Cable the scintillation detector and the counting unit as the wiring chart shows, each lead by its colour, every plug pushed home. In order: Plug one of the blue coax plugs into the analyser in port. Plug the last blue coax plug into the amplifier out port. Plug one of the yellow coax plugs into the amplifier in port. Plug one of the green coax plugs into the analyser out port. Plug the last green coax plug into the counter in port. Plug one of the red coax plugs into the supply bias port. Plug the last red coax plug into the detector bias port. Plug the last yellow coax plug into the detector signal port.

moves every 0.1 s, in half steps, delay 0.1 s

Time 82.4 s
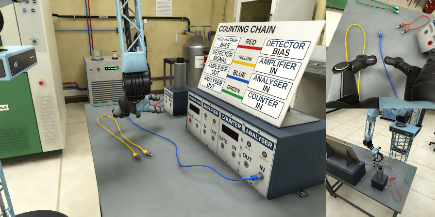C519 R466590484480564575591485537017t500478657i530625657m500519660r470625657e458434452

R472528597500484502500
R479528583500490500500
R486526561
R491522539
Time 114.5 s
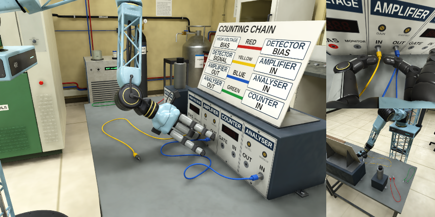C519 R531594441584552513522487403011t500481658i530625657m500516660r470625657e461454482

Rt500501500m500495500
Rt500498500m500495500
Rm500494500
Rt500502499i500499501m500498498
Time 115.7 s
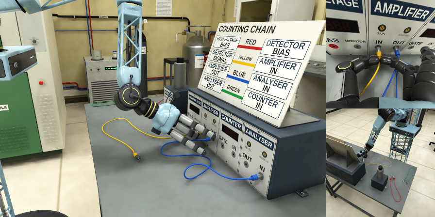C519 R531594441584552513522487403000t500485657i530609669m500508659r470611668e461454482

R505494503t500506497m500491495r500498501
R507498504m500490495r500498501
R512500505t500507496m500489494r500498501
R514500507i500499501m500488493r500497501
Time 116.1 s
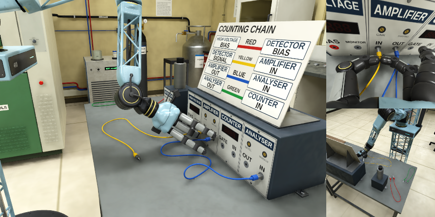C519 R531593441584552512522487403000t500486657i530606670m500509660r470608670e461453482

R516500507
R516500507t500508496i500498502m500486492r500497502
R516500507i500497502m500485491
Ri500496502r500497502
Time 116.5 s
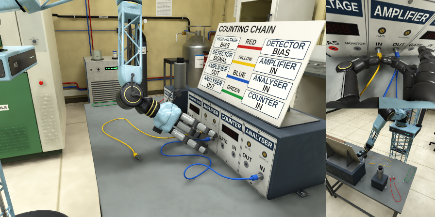C519 R532593441584552512522487403000t500486656i530605671m500509660r470605671e461453482

Rt500509496m500484490r500497502
R512500505i500497501m500483490r500496502
Ri500498501m500482489
R512500507t500510496
R514500509t500510495m500481488
R515500511t500511495i500499501m500480488r500499500
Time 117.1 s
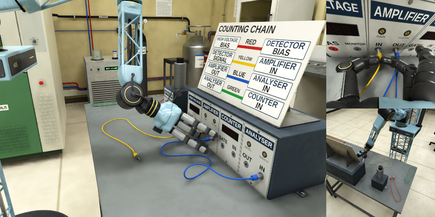C519 R532593441584553512522487403000t500487656i530600674m500510660r470600674e461453482

R514500509
R517500510t500511494i500498501m500479486r500499501
R519500510e498504509
Rt500512493i500497501m500477485r500497501
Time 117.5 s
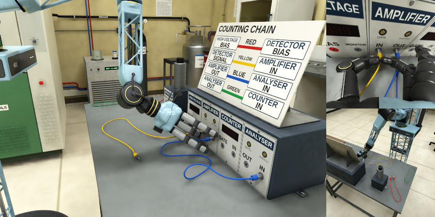C519 R532593442584553512522487403000t500487656i530599675m500510660r470599674e461452482

hold
hold
R511500504t500509495i500499500m500482489r500499501
R502500501t500503499i500501500m500493497r500501500
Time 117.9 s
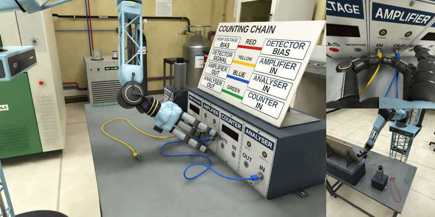C519 R532593442584553512522487403000t500487656i530596676m500510660r470596675e460453483

R502502500t500499500i500501500m500499500
R500502500m500501500
R498498499t500499500m500502500
R494494499t500498500
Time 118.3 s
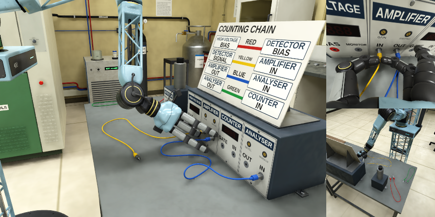C519 R532593442584552513522487403001t500486656i530597676m500510660r470596675e461453483

R483482506t500496500i500508496m500505500r500508496
R472474519t500493501i500517490m500508500r500517490
R456472541498502500500i500516490r500519488e470466540
R447476564499504502500t500497501i500515489r500517488e460464559
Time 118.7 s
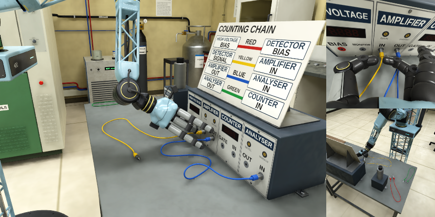C519 R527588445584552512522487403014t500480657i530611668m500517660r470611667e457448486

R440480584499506502500i500512491r500511492e450462574
R436484593499508504500i500509493r500508494e442462577
R435488598499510504500i500505496e435466583
R437490599499512504500i500503498r500502498e430468585
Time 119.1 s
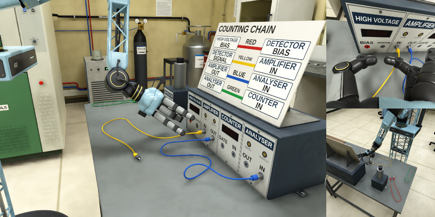C519 R514585463583555507517487402016t500479657i530623658m500519660r470624658e446440501

R437494599497512505500e424472586
R437496599497512505500e419474583
R440498601497512505500e416478579
R440500601499512504500i500502498e412480578
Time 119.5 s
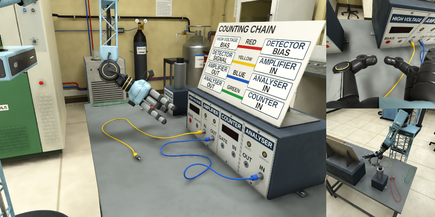C519 R501584484582557500510486401016t500479658i530623658m500519660r470624657e430435518

R440500601499512504500i500502498e409484575
R440500601499510504500e406486570
R440502601497510505500
R439504599497510505500
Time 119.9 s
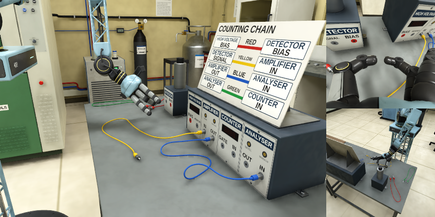C519 R489584504580560493503485401016t500479658i530623659m500519660r470625657e412432532

R440506601i500503497
R442506600500504502500e410504552
R443508600
R442510600
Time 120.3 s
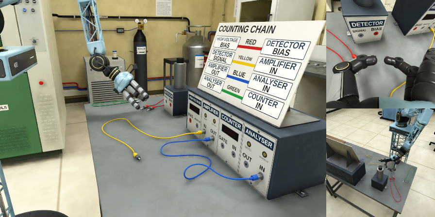C519 R479585522579561491499485401016t500479658i530622659m500519660r470625657e398432540

R442512600
R443512598
R443514600e431516531
R443516600e435522530
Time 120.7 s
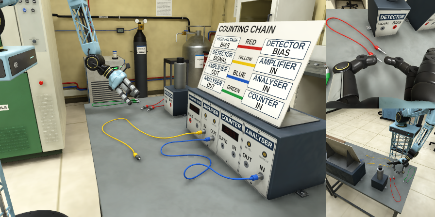C519 R465588545578561490499485401016t500479658i530622659m500519660r470625657e379435549

R443520600
R447524597
R455528589
R465530576
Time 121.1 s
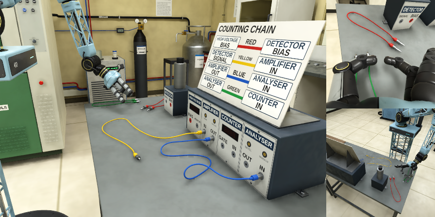C519 R456592563578561490499485401016t500479658i530622659m500519660r470625657e372439553

R476530555
R488526536
R497518515
R501510506
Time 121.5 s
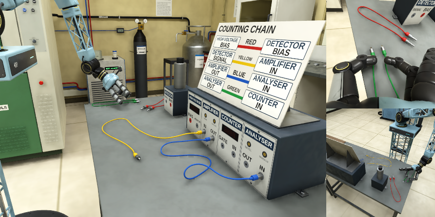C519 R452598573578561490499485401016t500479658i530622659m500519660r470625657e370445557

hold
hold
hold
R502500501t500497500m500503500e495506503
R505502505500498500500
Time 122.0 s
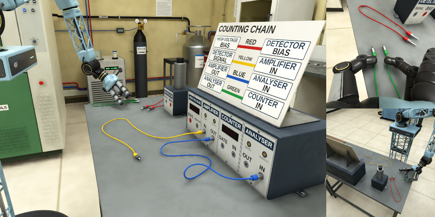C519 R452599573578561490499485401016t500479658i530622659m500519660r470625657e370446557

R506504509500496500500
R506502509500496500500
R506502509500494500500
R506504507500492500500
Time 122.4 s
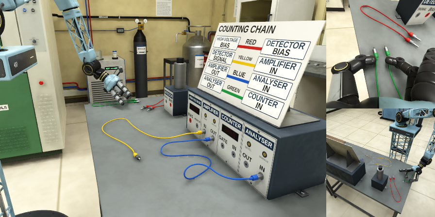C519 R453599575579561492502485401022t500476658i530622659m500522660r470625657e370448558

R506506507500492500500
R506506507500492500500
R506506507500492500500
R507508504500492500500
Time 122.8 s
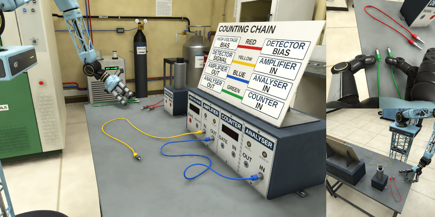C519 R454601577579561496507484401022t500476658i530622659m500522660r470625657e370449559

R507508503500492500500
R504510501
R504510499
R502508500
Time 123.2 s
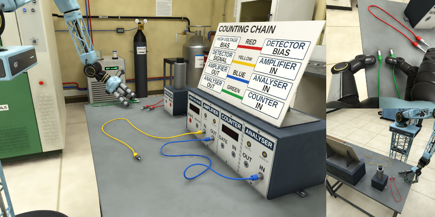C519 R455602578579561499511484402022t500476658i530622659m500522660r470625657e370451559

R504506499
R502506500
R502506500
R500500500
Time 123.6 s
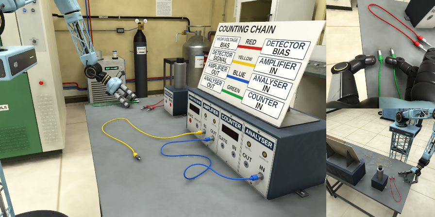C519 R456604578579561500511485402022t500477657i530622659m500522660r470625657e370452560

R500498498
Rt500499502
Rt500499501
hold
hold
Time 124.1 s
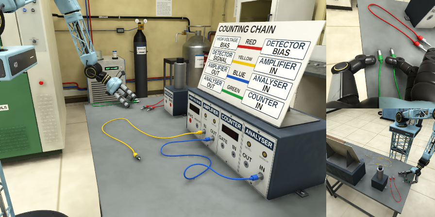C519 R456603578579561500511484402022t500476658i530622659m500522660r470625657e370451559

Rt500503500i500502498m500497500
Rt500505500m500495500
Rm500495500
Rt500504500i500503497m500495500
Rt500503500m500495500
Rt500503500m500495500
